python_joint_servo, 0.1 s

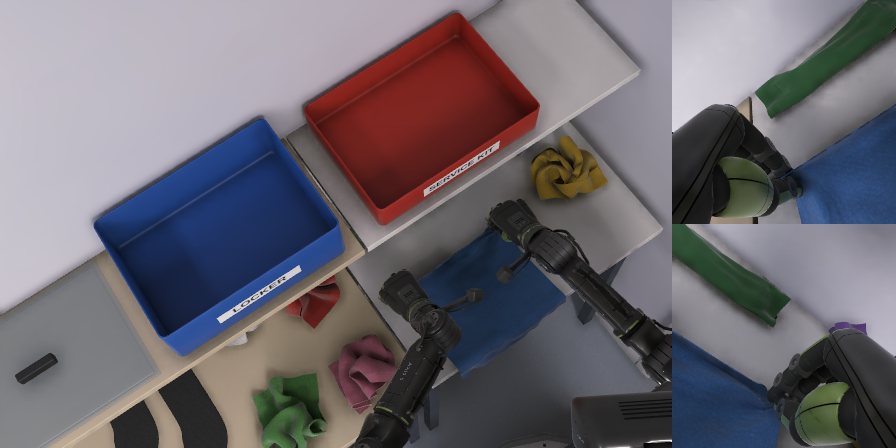R joints 14 12 -11 91 2 -52 15, 574 -221 28, 24 -1 -97, 97 -2 24, 0, tips 15 51 120, 22 56 125, 4 51 123, -12 50 121, -28 52 110. L joints 48 16 -78 80 0 -64 78, 574 24 28, 24 1 -97, -97 0 -24, 0, tips 16 -42 125, 16 -54 126, 4 -47 125, -12 -47 122, -27 -49 110. Torso joints 473. Base. Camera 49 321 1932, 36 -13 -92, -55 -83 -10
right.servo_j([0.237, 0.216, -0.192, 1.589, 0.037, -0.905, 0.267])
right.gripper.move(0.000)
right.move_thumb(0.015, 0.051, 0.120)
right.move_index(0.022, 0.056, 0.125)
right.move_middle(0.004, 0.051, 0.123)
right.move_ring(-0.012, 0.050, 0.121)
right.move_little(-0.028, 0.052, 0.110)
left.servo_j([0.840, 0.279, -1.359, 1.404, 0.008, -1.125, 1.357])
left.gripper.move(0.000)
left.move_thumb(0.016, -0.042, 0.125)
left.move_index(0.016, -0.054, 0.126)
left.move_middle(0.004, -0.047, 0.125)
left.move_ring(-0.012, -0.047, 0.122)
left.move_little(-0.027, -0.049, 0.110)
torso.move(0.473)
base.move(0.000, 0.000, 0.000)

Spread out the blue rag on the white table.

right.servo_j([0.249, 0.213, -0.194, 1.566, 0.038, -0.899, 0.265])
right.move_thumb(0.018, 0.065, 0.112)
right.move_index(0.020, 0.041, 0.119)
right.move_middle(0.005, 0.048, 0.122)
right.move_ring(-0.012, 0.051, 0.121)
left.servo_j([0.843, 0.272, -1.358, 1.381, 0.014, -1.111, 1.353])
left.move_thumb(0.018, -0.073, 0.110)
left.move_index(0.020, -0.035, 0.118)
left.move_middle(0.005, -0.039, 0.121)
left.move_little(-0.027, -0.050, 0.110)
base.move(-0.002, 0.000, 0.000)
